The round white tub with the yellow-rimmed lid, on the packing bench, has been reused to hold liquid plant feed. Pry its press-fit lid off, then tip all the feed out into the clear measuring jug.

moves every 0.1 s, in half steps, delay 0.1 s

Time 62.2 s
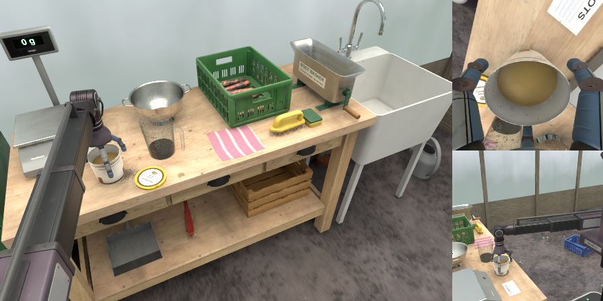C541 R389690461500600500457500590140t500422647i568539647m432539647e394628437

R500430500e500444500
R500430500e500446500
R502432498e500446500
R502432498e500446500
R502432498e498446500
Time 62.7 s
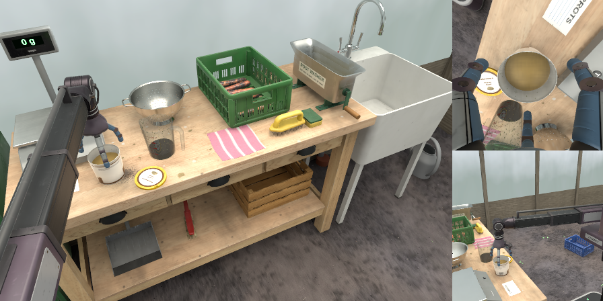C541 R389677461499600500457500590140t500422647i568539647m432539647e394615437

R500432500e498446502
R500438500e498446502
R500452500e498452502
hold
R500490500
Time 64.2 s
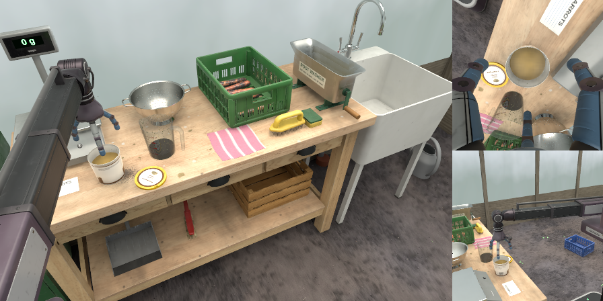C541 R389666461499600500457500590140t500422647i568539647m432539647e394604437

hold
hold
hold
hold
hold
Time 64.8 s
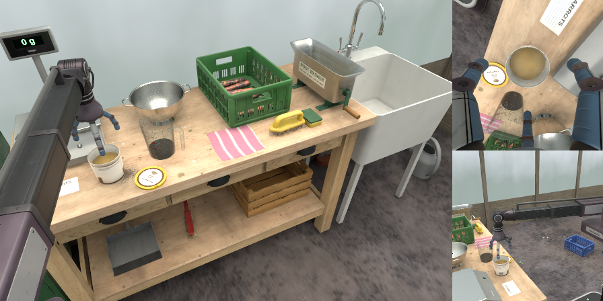C541 R389666461499600500457500590140t500422647i568539647m432539647e394604437

done
